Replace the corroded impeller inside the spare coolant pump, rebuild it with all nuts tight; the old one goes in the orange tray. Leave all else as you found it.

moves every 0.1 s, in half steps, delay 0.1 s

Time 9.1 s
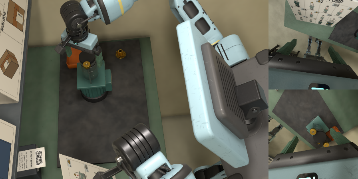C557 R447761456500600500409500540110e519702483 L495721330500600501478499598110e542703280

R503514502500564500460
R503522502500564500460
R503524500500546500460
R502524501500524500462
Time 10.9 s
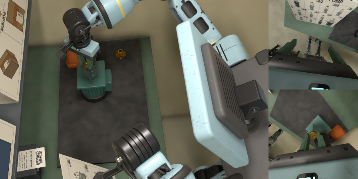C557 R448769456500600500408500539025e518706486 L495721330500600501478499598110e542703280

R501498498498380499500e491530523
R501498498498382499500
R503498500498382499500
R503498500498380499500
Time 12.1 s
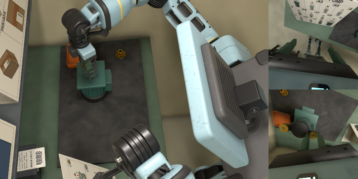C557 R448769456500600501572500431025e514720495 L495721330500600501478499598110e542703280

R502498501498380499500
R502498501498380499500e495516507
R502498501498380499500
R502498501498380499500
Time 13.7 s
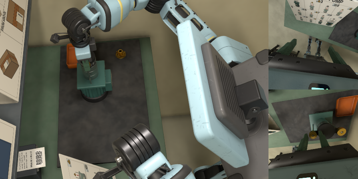C557 R448769456500600500486500599036e512727497 L495721330500600501478499598110e542703280

R500500500500612500500e503494500
R500500500500618500500
R500500500501616498500
R501500498501616498500
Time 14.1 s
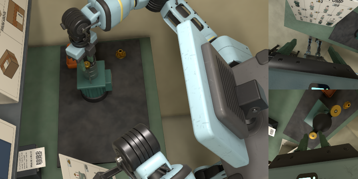C557 R448769456500600500564500577036e512726497 L495721330500600501478499598110e542703280

R501500498502616501500e504492498
R500500500502616501500
R499500502500616500500
R500498500500616500500e504490498
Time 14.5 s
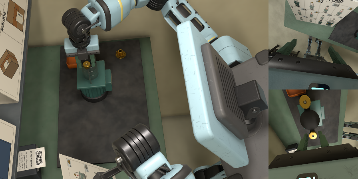C557 R448769456500600500600500490036e513722495 L495721330500600501478499598110e542703280

R501500498500616500500
R500500500500616500500
R500500500501616498500
R500500500501610498500e503488495
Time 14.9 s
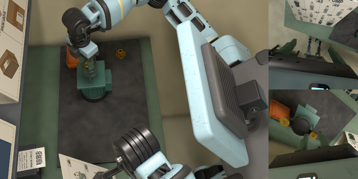C557 R448769456501600500557499418036e514719494 L495721330500600501478499598110e542703280

R500500500502568501500
R500500500502524501500
R500500500500504500500
hold
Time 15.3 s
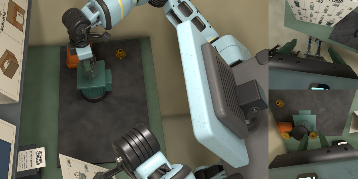C557 R448769456500600500529500404036e514718494 L495721330500600501478499598110e542703280

hold
R500502500
R499502502500500500480
R499502502
hold
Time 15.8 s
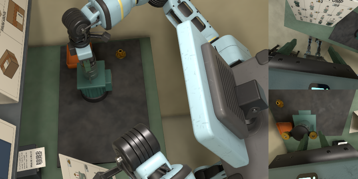C557 R448769456500600500529500404036e514718494 L495721330500600501478499598110e542703280

hold
hold
hold
hold
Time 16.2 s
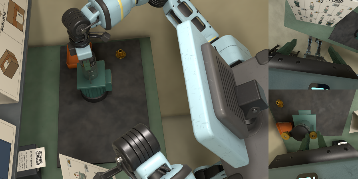C557 R448769456500600500529500404025e514719494 L495721330500600501478499598110e542703280

hold
R500500500500492500500
R500500500500452500500
R500500500500408500500
R499500502500388500500e495518507
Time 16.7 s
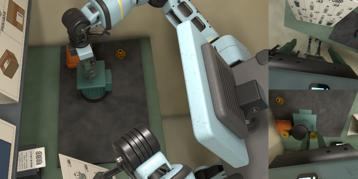C557 R448769456501600500551500414025e514719494 L495721330500600501478499598110e542703280

R499500502500384500500
R500500500499384502500
R500500500497384500500
R500500500498384499500
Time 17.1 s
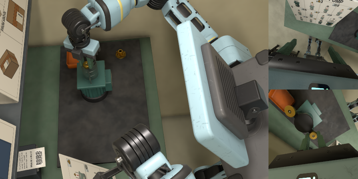C557 R448769456500600500599500484025e513722496 L495721330500600501478499598110e542703280

R500500500500384500500e494516505
R500500500500384500500
R500500500500384500500
R500500500498384499500
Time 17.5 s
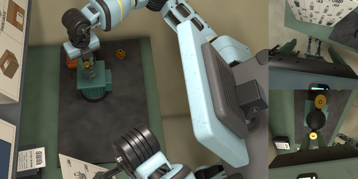C557 R448769456500600501582500557025e512725496 L495721330500600501478499598110e542703280

R500500500498384499500e496512502
R500500500500384500500
R500500500499392502515
R500500500498432499510
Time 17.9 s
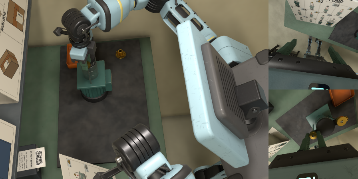C557 R448769456500600501499499600025e512727497 L495721330500600501478499598110e542703280

R500500500500476500500
R500500500500496500500
R500500500500508500500
R499500502500548500500e500500500
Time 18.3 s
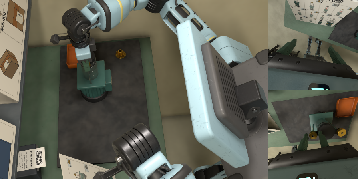C557 R448769456500600500479500598035e512727497 L495721330500600501478499598110e542703280

R500500500500592500500
R500500500500612500500e503494500
R500500500500614500500
R500500500501616498500
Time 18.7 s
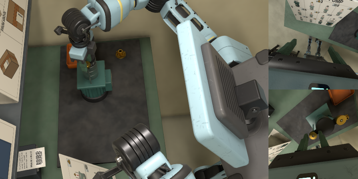C557 R448769456500600500535500594035e512726497 L495721330500600501478499598110e542703280

R500500500501616498500e502492497
R500500500502614501500
R500500500502616501500
R501498498500614500500e504490498
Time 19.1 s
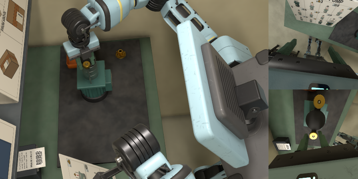C557 R448769456500600500597500524035e513723496 L495721330500600501478499598110e542703280

R500500500500614500500
R500502500500616500500
R500500500500614500500
R500498500500614500500e503488495
